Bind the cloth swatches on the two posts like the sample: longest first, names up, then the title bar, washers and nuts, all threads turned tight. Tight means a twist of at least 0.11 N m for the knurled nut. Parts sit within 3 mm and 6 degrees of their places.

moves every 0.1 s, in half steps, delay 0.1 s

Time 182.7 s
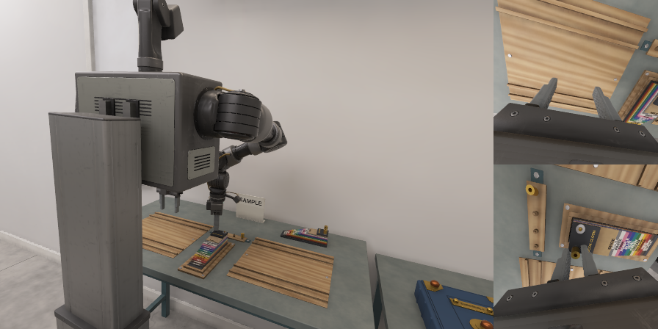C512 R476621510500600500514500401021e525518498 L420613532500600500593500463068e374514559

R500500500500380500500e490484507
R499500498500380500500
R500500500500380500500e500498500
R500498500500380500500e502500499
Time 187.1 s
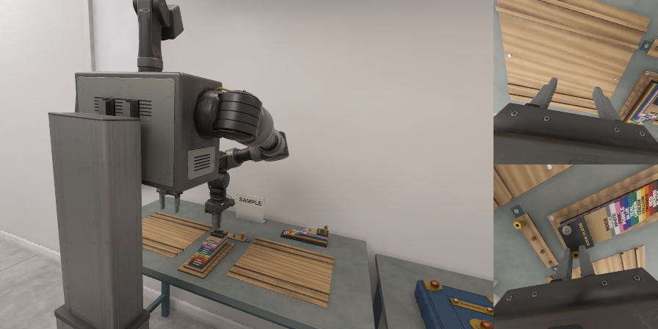C512 R476621510500600500431500428014e528527494 L420613532500600500593500463068e374514559

R500502500500620500500
R500502500500612500500e504512495
R500502500500574500500
R500502500500532500500
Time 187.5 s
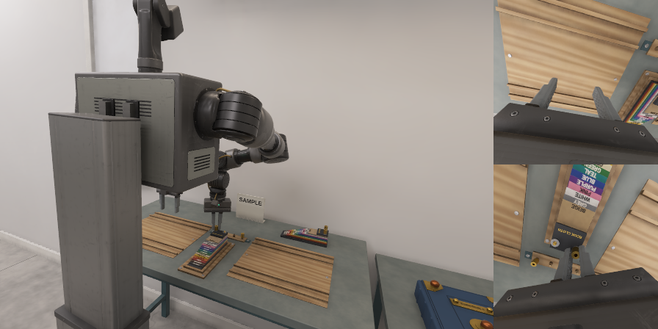C512 R476621510500600500401500487014e528528493 L419613532500600500593500463068e374514559

hold
hold
R500502500500452500510
R500502500500406500507
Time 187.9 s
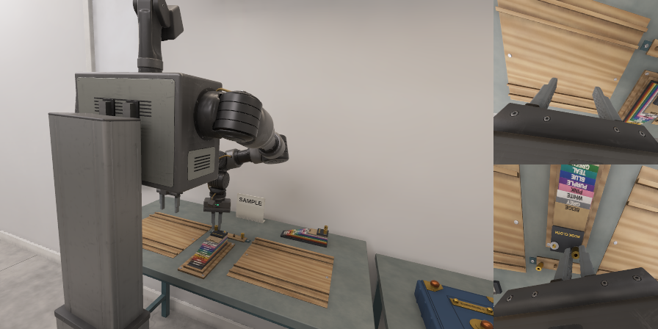C512 R476621510500600500401500485014e528528493 L420613531500600500593500463068e374514559

R500502500500382500500e493470512
R500500500500378500500
R500498500500378500500
R502500499500380500500e487470513
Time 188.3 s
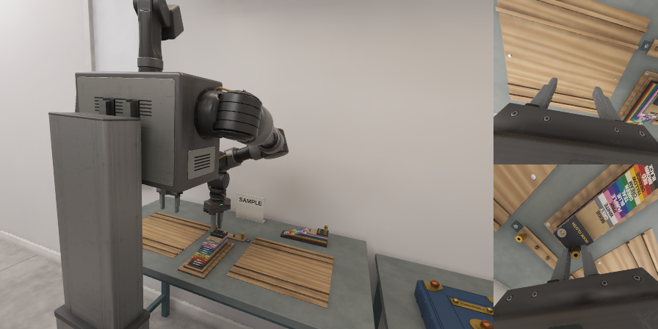C512 R476622510500600500444500417021e527523496 L420613532500600500593500463068e374514559

R502498499500380500500
R500498500500380500500
R500500500500380500500e485464513
R500500500500380500500
